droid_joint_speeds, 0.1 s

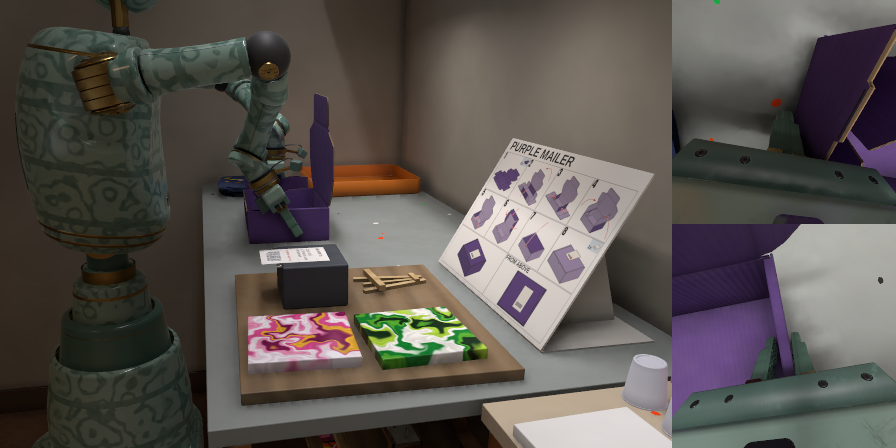R joints 113 12 -141 121 -156 72 -72, 450 -119 849, 51 -7 -86, -1 -100 8, 21. L joints 102 45 -121 110 -119 74 -135, 438 226 845, 1 1 -100, -2 -100 -1, 0. Torso joints 312. Base. Camera 265 -1494 1237, 19 95 -26, 98 -20 1

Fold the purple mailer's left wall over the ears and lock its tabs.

[0.00, -0.01, 0.00, 0.00, 0.00, 0.01, 0.00, 0.82, -0.04, 0.48, 0.21, 0.22, 0.21, -0.39, -0.16, 1.00, 0.000, 0.000, 0.000, 0.00]
